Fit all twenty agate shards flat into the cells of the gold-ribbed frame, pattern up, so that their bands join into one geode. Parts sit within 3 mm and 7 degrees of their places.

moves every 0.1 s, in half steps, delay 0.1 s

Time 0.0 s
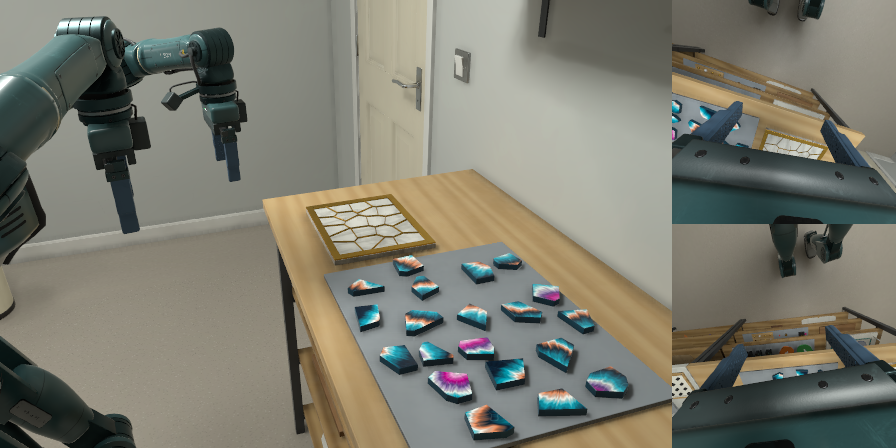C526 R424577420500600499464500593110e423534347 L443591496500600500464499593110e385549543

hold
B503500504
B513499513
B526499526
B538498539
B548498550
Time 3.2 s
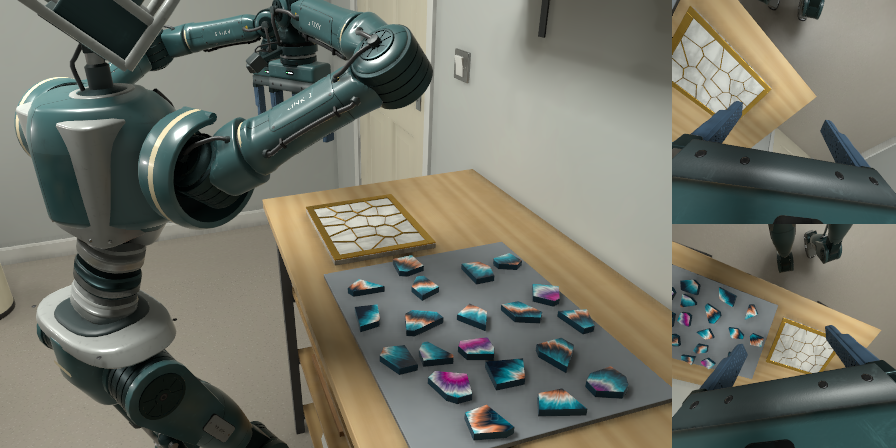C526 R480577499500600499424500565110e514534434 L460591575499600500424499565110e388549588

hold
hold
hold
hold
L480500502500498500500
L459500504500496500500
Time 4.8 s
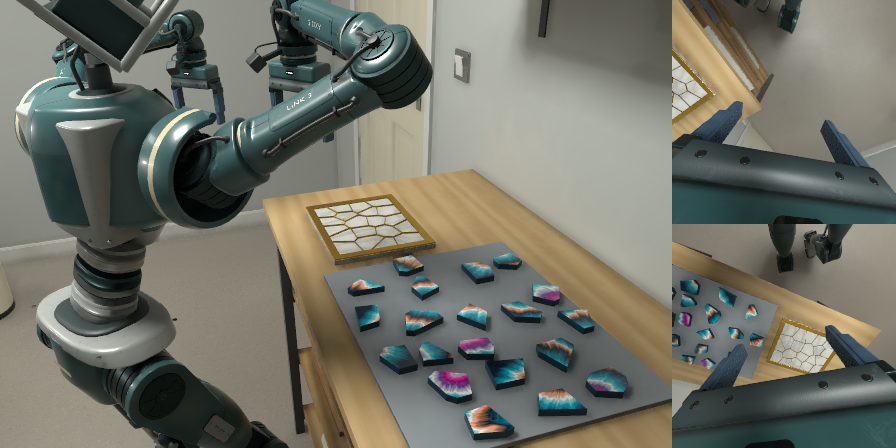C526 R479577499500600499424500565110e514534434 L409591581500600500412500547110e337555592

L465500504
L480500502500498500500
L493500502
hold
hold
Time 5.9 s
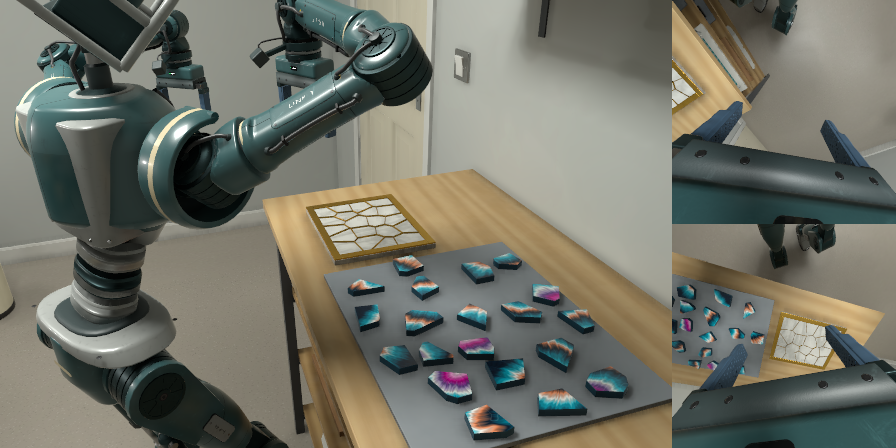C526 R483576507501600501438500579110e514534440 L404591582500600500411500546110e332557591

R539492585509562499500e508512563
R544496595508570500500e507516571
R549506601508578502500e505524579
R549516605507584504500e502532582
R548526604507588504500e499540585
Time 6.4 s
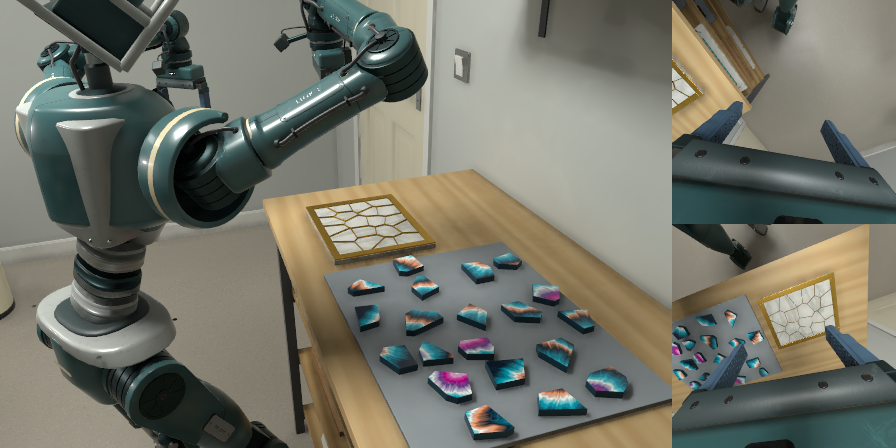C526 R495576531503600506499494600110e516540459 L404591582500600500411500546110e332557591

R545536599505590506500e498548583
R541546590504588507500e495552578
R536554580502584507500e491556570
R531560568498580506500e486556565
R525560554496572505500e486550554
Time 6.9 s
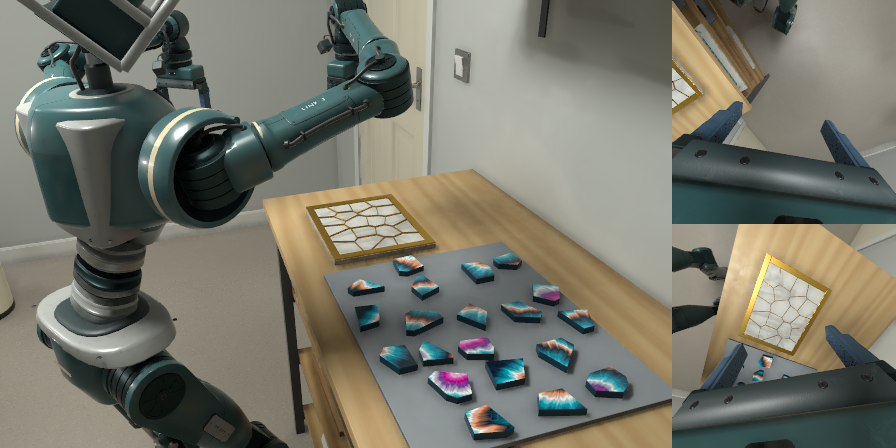C526 R505587552502600505565495576110e514550476 L404591582500600500411500546110e332557591

R521558542496562505500e487544542
R515550532497550503500e488538532
R510540522497536503500e490532526
R505526512498522501500e493520515
R503512505498510499500e496508505
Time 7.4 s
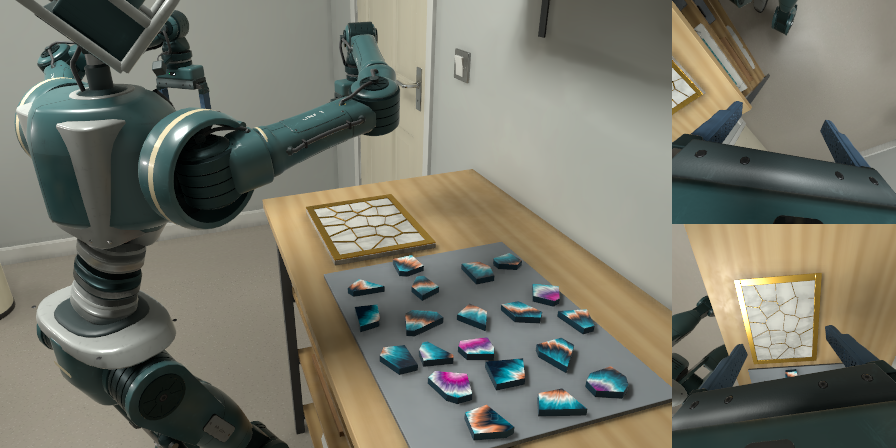C526 R509600561500600500593500537110e511562488 L404591582500600500411500546110e332557591

Re499504504
R500500500500500500500
hold
R501498498
R503490484500492500500
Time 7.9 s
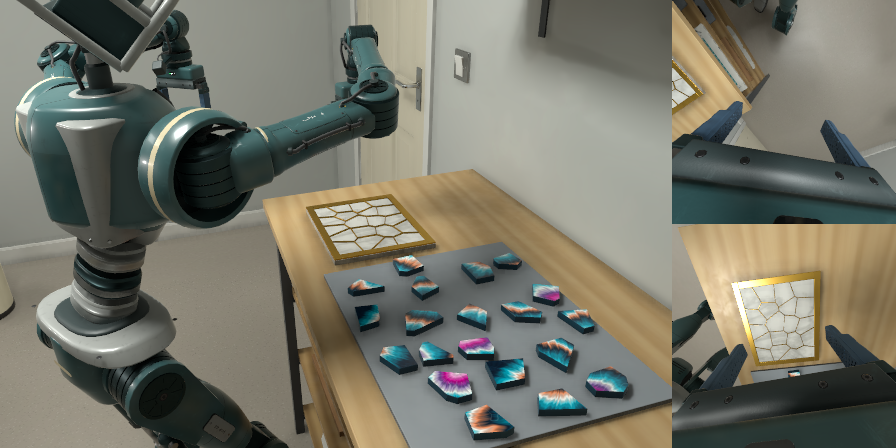C526 R509601561500600500593500536110e511563489 L404591582500600500411500546110e332557591

R507480464500480500500
R512476435500464500500e533484441
R515482409500450500500e542480410
R520488387500438500500e545490388
R522492373498430499500e538490376
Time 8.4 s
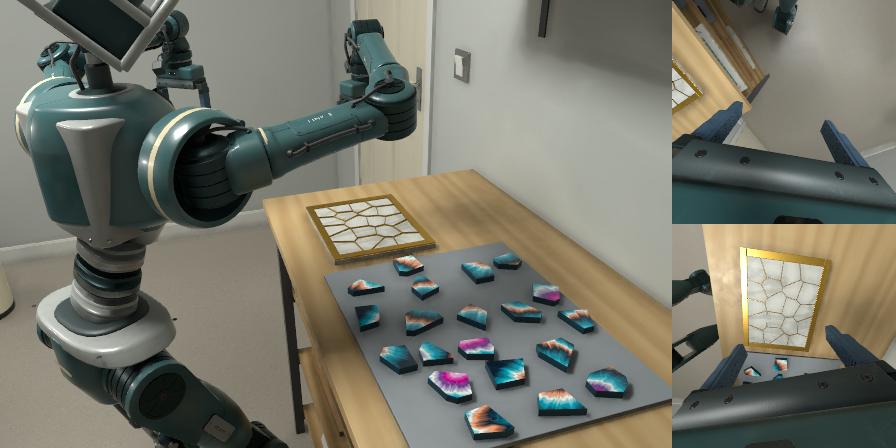C526 R512596543500600500575500566110e519560470 L404591582500600500411500546110e332557591

R524496365498426499500e529496371
R523498365498426501500e519508368
R523500365498426501500
R523502365498426501500
R523512365498426501500
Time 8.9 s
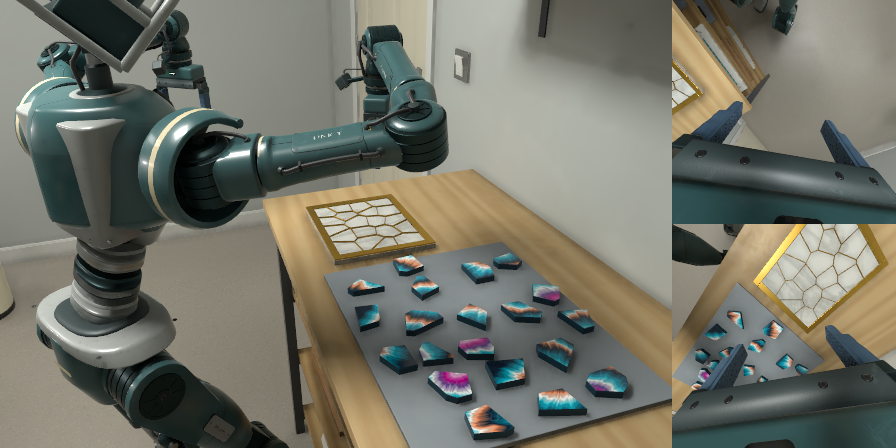C526 R518596508500600500518500598110e523562437 L404591582500600500411500546110e332557591

R524522365498426499500
R523536371498430499500
R521544383498436501500
R517542405498448501500
R513536429500460500500
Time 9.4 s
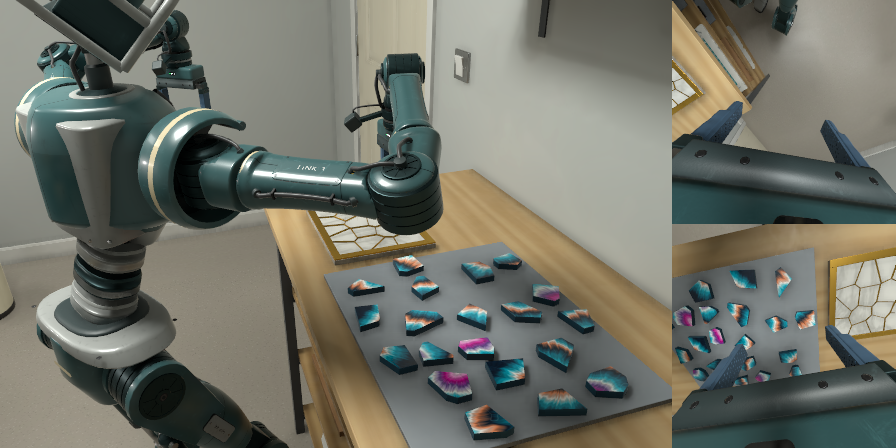C526 R523604476499600499460501592110e513570406 L404591582500600500411500546110e332557591

R508524454500474500500
R506514475498486499500
R502506488498494499500
hold
R501500498
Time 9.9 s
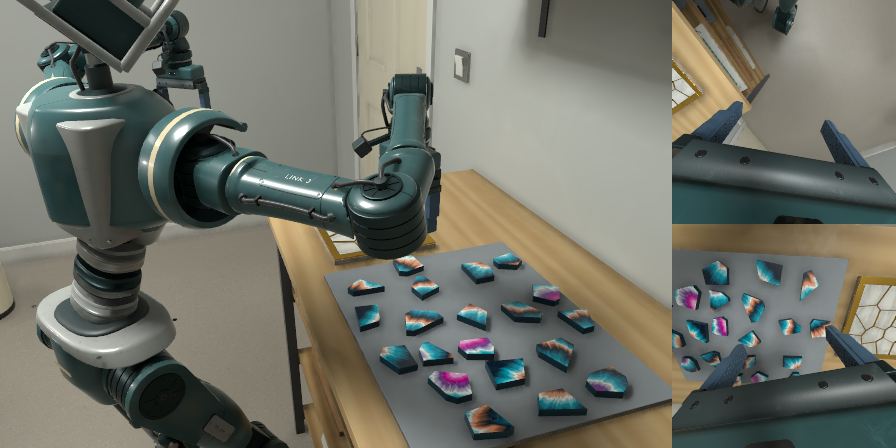C526 R524608469499600499448501585110e509571399 L404591582500600500411500546110e332557591

hold
hold
R517490505500502500500
R538480512500506500500
R564480517500512500500
R583486523500516500500
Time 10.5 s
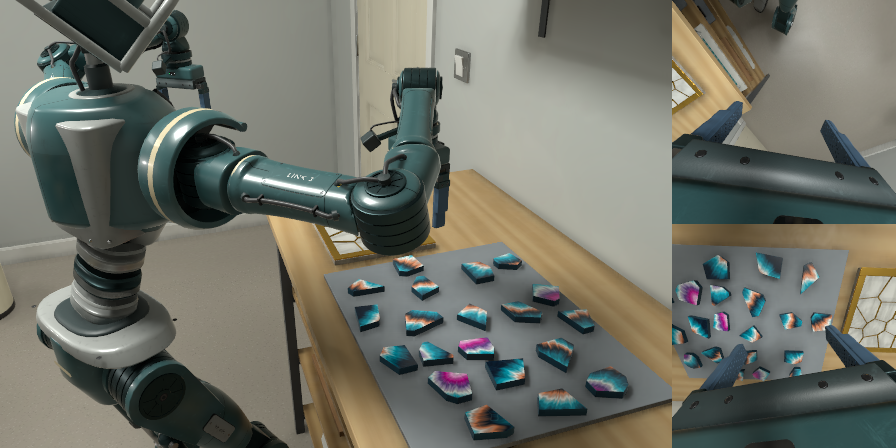C526 R531605471499600499452501588110e512570403 L403591582500600500411500546110e332557591

R599492526500518500500
R608496529500520500500
R613502533500522500500
R613510533501522498500
R606516530501520498500e525490575
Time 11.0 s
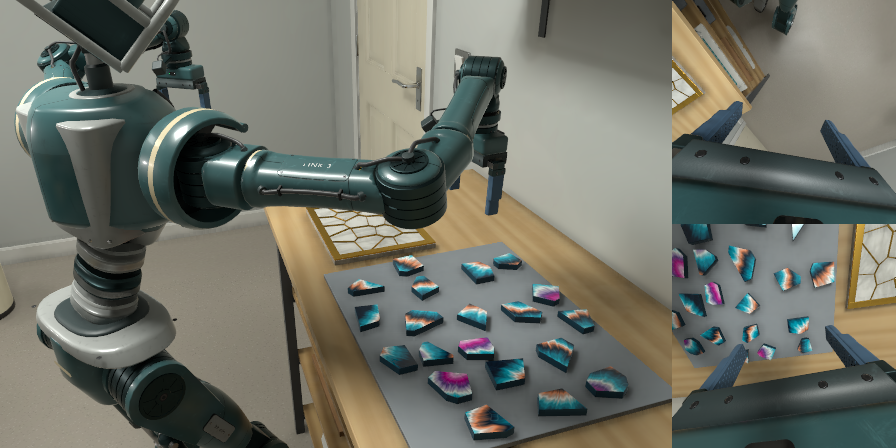C526 R559605479498600499469501595110e520569420 L404591582500600500411500546110e332557591

R593518524499518498500
R576514519499514496500
R556512515501510498500
R535508509501506498500
R519504506
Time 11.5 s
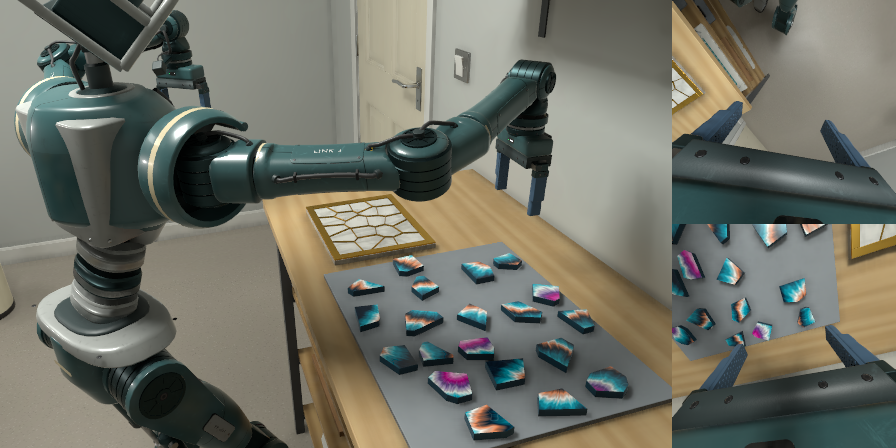C526 R577608483498600499480501598110e523568434 L404591582500600500411500546110e332557591

hold
R504500501
hold
hold
hold
R498508480500510500463
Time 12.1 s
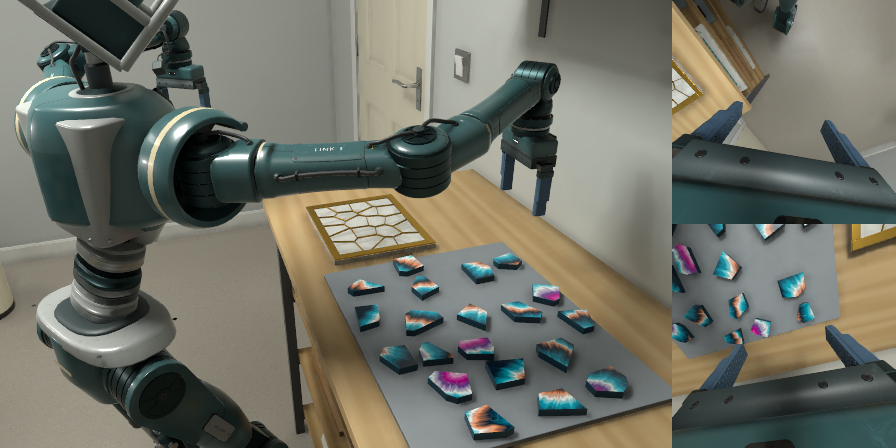C526 R578608483499600498480501598110e524568435 L404591582500600500411500546110e332557591

R496518459500520500500
R494530429500532500500
R493538408500540500500
R490544388500548500500
R489550379502552501500
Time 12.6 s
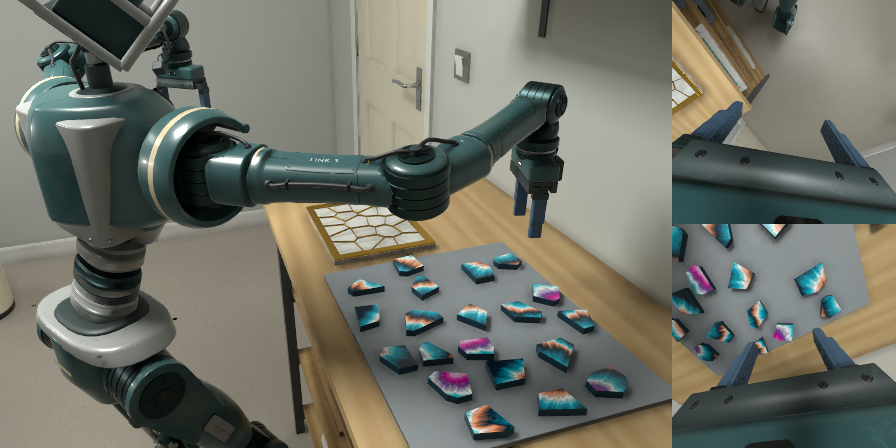C526 R576616464499600498510502599073e519571418 L404591582500600500411500546110e332557591

R490552376502554501500
R490552374500556500500
R490552376499556502500
R490552376499556502500
R490552376500554500500
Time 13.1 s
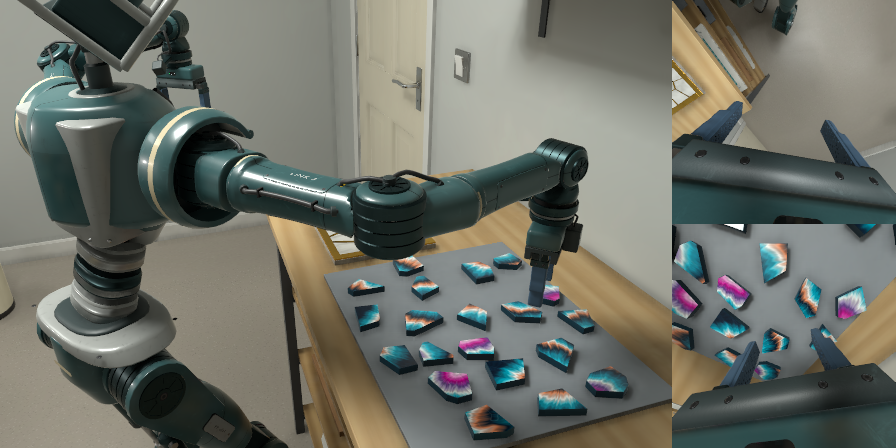C526 R573630432498600499557501582073e508572397 L404591582500600500411500546110e332557591

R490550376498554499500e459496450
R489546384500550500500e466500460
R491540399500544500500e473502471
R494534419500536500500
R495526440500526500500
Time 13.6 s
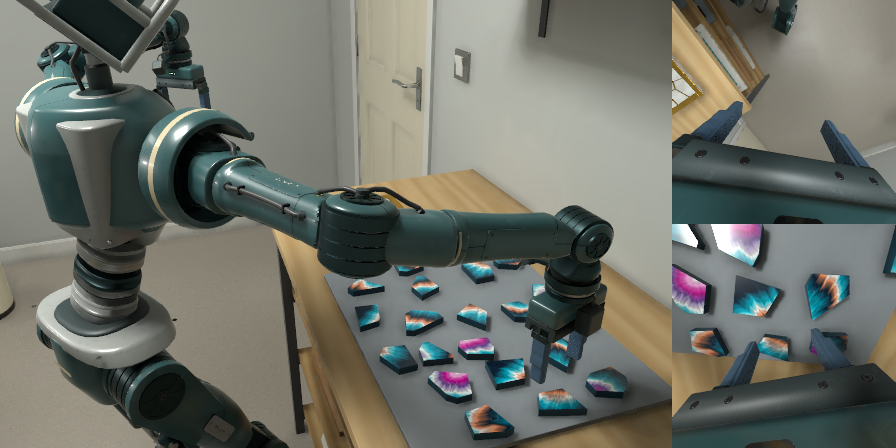C526 R570641403498600500586501551073e499571388 L404591582500600500411500546110e332557591

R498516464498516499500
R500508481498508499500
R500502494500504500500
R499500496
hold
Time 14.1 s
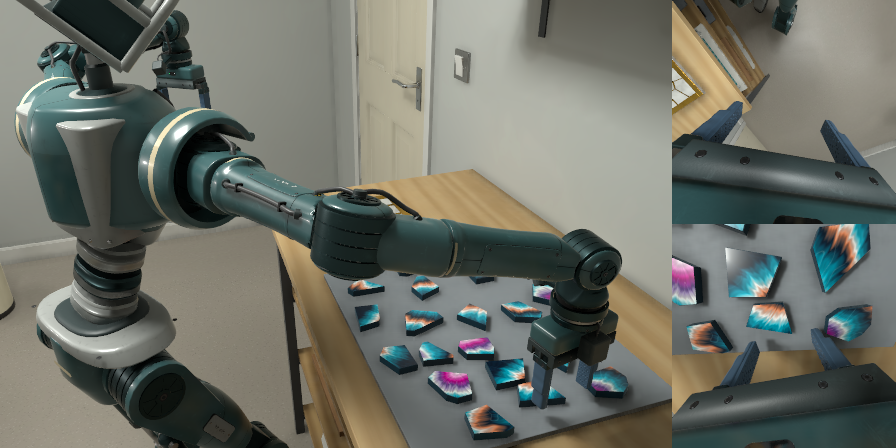C526 R569644398498600500590501544073e498571388 L404591582500600500411500546110e332557591

hold
hold
R489498509500496500500
R476496516500494500500
R469498520501492498500
R469500520500490500500
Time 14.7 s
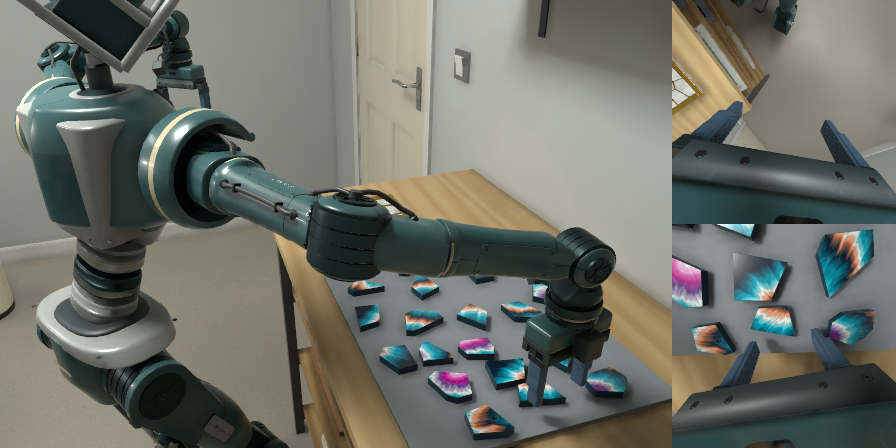C526 R566643400499600500589501546073e495570385 L404591582500600500411500546110e332557591

R476502516
R487502509500496500500
R495502503
hold
R498500499
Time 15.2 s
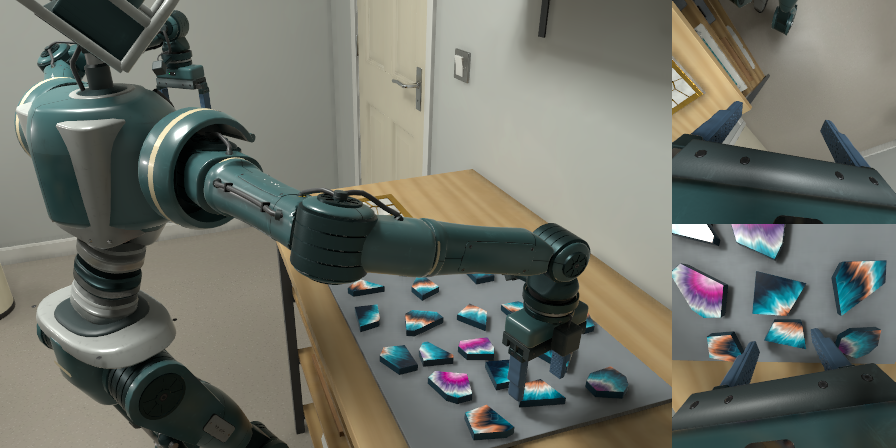C526 R562644403499600500586501550073e493569383 L404591582500600500411500546110e332557591

hold
R500500500
hold
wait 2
R500508500
R499518502
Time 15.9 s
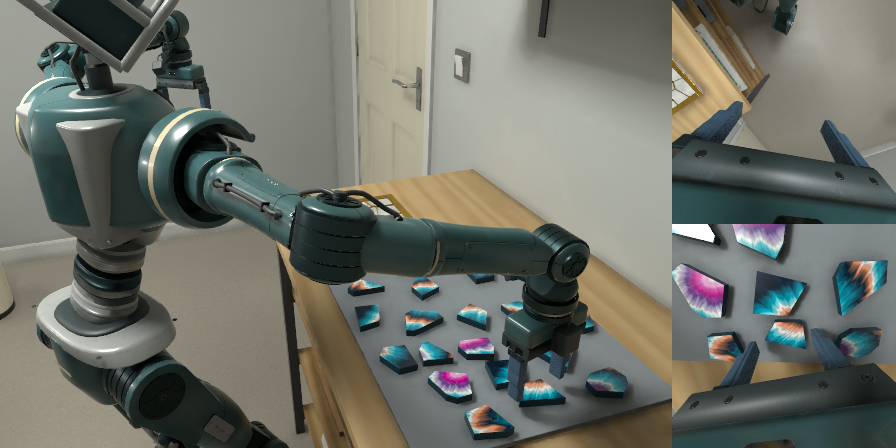C526 R562644403499600500586501550073e493569383 L404591582500600500411500546110e332557591

R499522502
R500520500
R500514500
R500508500
hold
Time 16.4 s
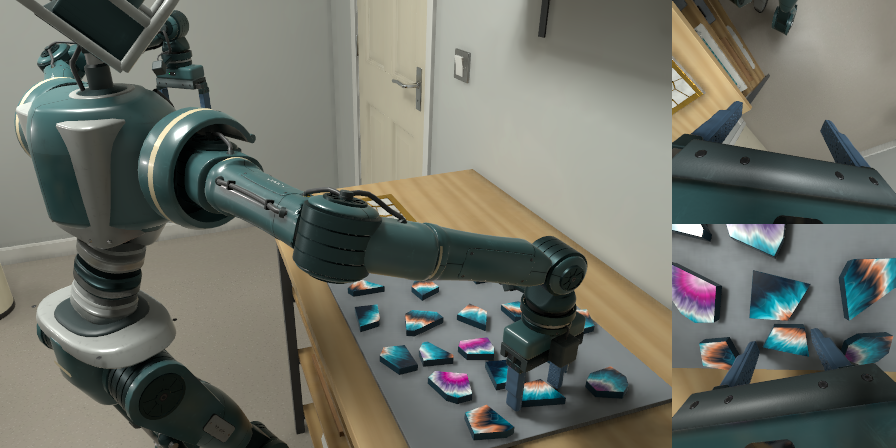C526 R562648403499600500586501550073e494569384 L404591582500600500411500546110e332557591

R500502500
R500500500500500500484
R500500500
hold
hold
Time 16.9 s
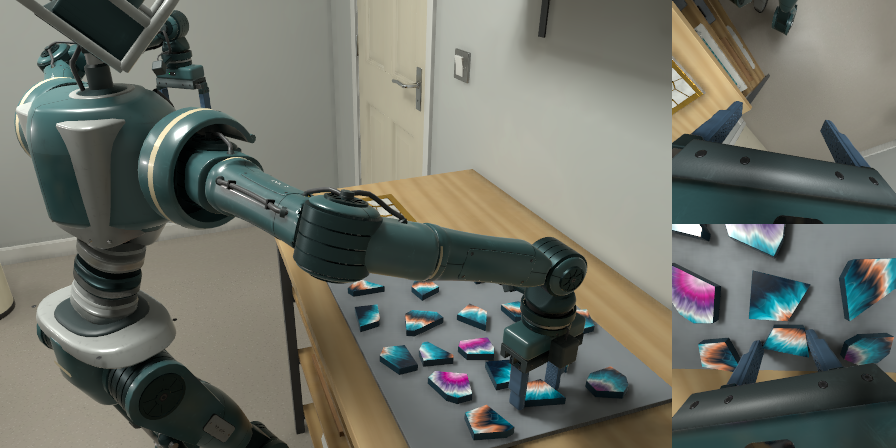C526 R562649403499600500586501550060e494569384 L404591582500600500411500546110e332557591

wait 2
R500488500500500500497
R499474504
R496468520500492500500
R491468543500484500500
R484472574500472500500e502506501
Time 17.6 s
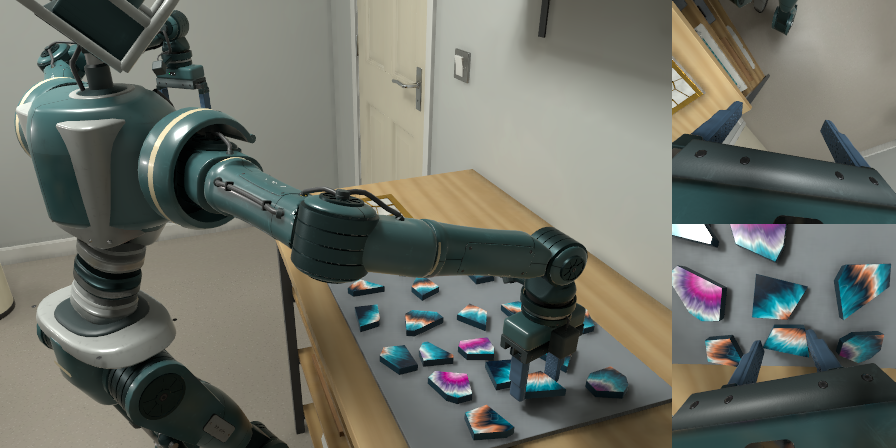C526 R561644406499600500585501553059e493569384 L403591582500600500411500546110e332557591

R478474600500462500500
R473478622500456500500
R470484631499452502500
R469492637500450500500
R469496637500450500500
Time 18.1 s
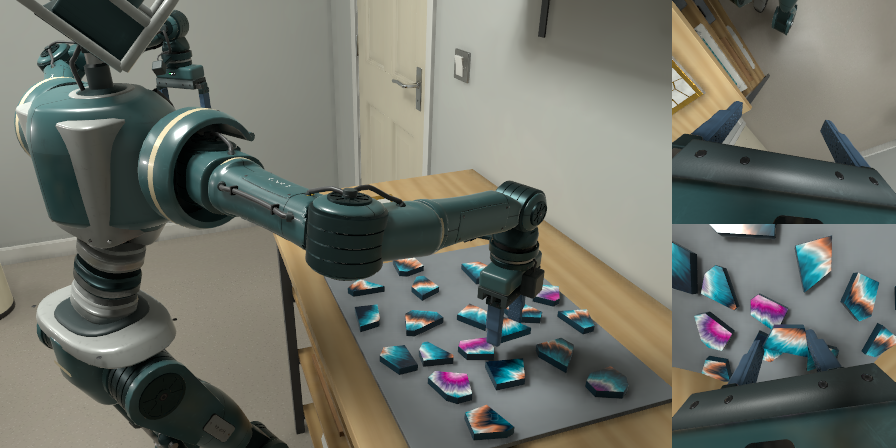C526 R555638434499600499559501581059e500570389 L404591582500600500411500546110e332557591

R469498635500450500500
R469500635500448500500
R469500635502448501500
R469500635501450502500
R469498635500450500500e552514597
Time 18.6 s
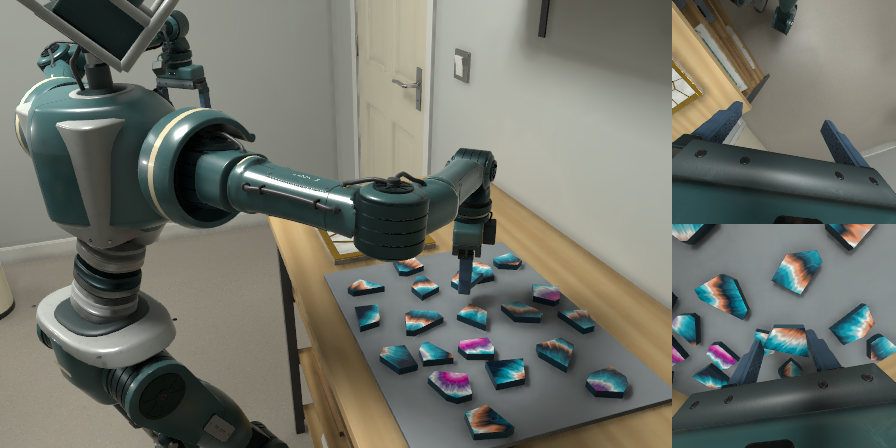C526 R548638470499600499517501599059e514575408 L404591582500600500411500546110e332557591

R469500635500450500500e546506604
R471498635502450501500
R471500635502450501500
R469504635501450498500
R470510633501450498500
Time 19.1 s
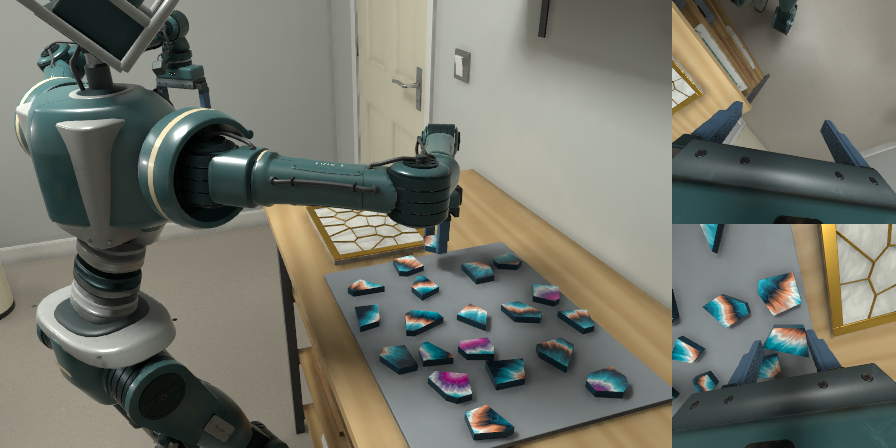C526 R540638505499600499471501596059e524577437 L404591582500600500411500546110e332557591

R470514625502454501500
R475516609502460501500
R479516588500468500500
R486514567500474500500
R491510543502482499500
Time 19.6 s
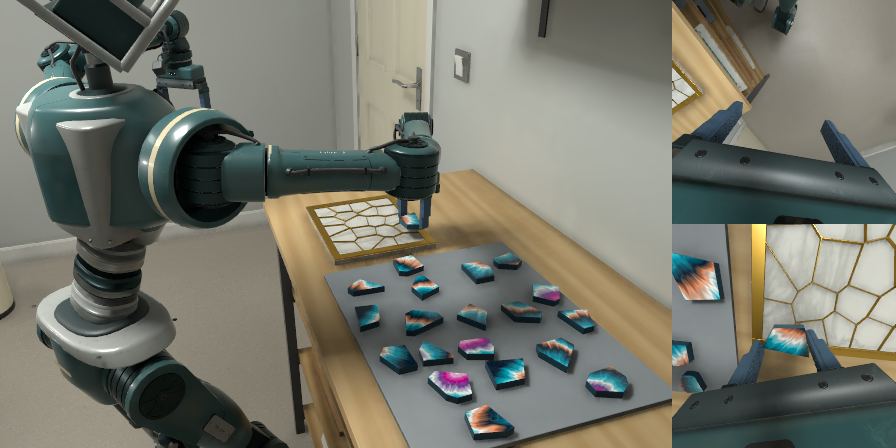C526 R534642534499600498439501579059e522580463 L404591582500600500411500546110e332557591

R494506525502490499500
R498502512
R500500506
R499500502500500500500
hold
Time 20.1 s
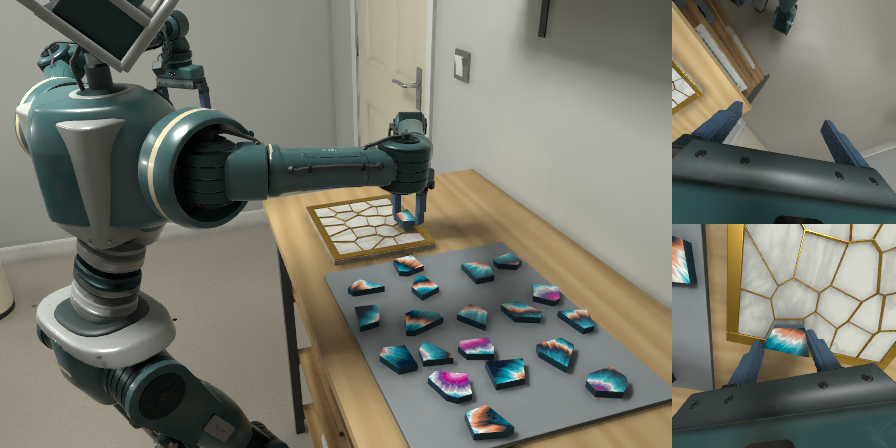C526 R533643539500600499433501575059e521580467 L404591582500600500411500546110e332557591

hold
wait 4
R500508500
R502516501
R502520499
R501516498
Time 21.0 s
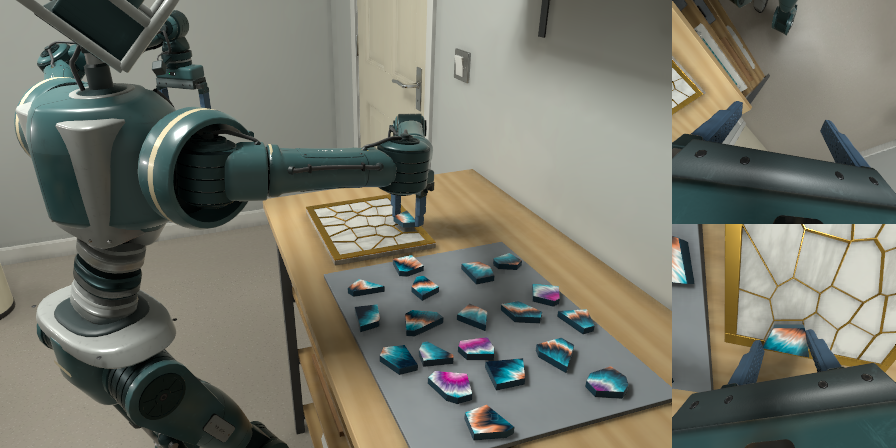C526 R533645539500600499433501575059e521582467 L404591582500600500411500546110e332557591

R500512500
R500508500
hold
R500502500500500500507
hold
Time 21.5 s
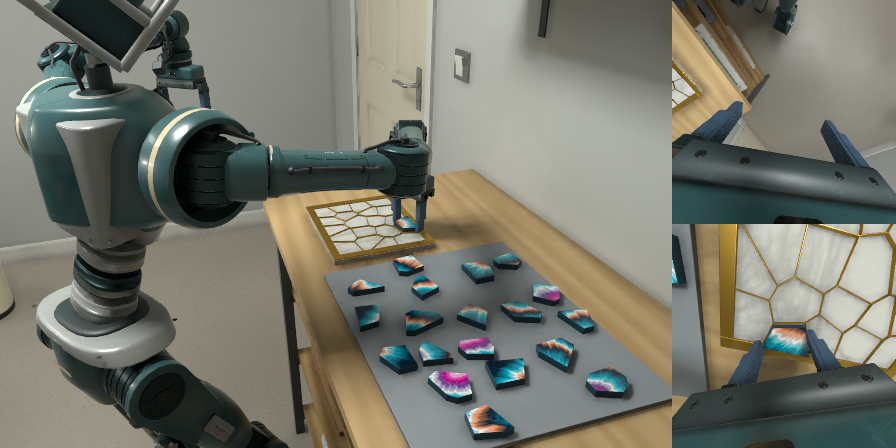C526 R533647539500600499433501575059e521582467 L404591582500600500411500546110e332557591

hold
hold
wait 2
R500488500
R501478496500502500500
R512474483500512500500
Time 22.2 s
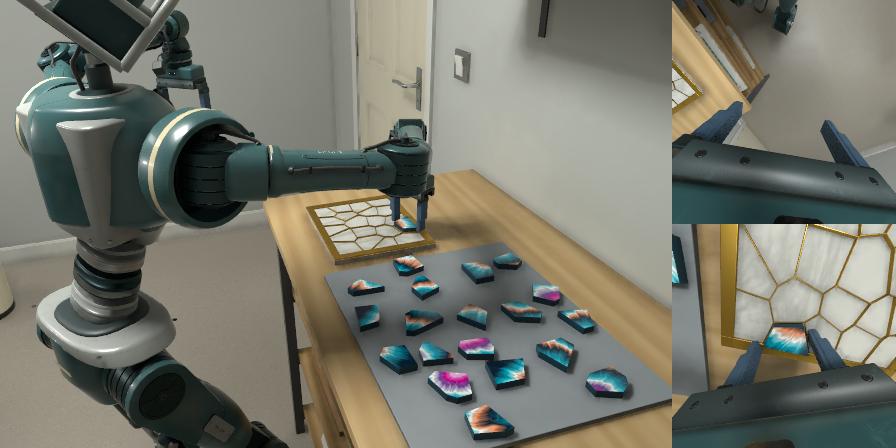C526 R533645539500600499434501575066e521581466 L404591582500600500411500546110e332557591

R526478462500528500497
R544478438500548500500
R559480416499564502500
R570484400499578502500
R575490391500584500500
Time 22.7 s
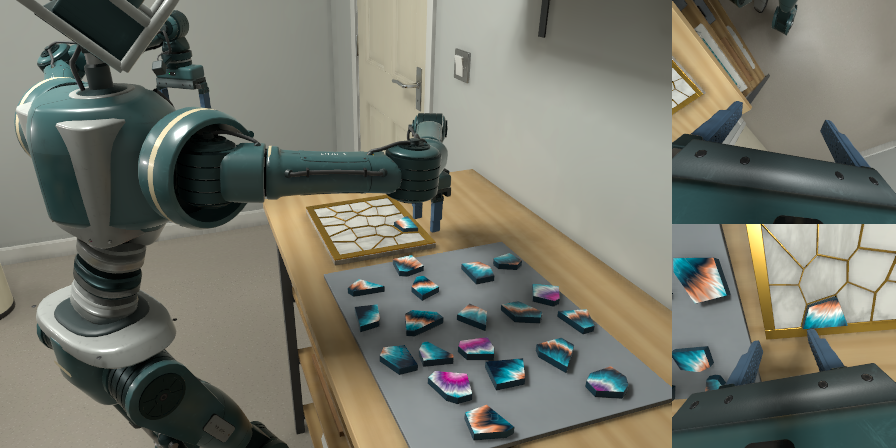C526 R545640522499600499474501597063e524579451 L404591582500600500411500546110e332557591

R579494386500588500500
R579496386499588502500
R580498389499588502500e496488438
R578500388498588499500
R578500388498588499500
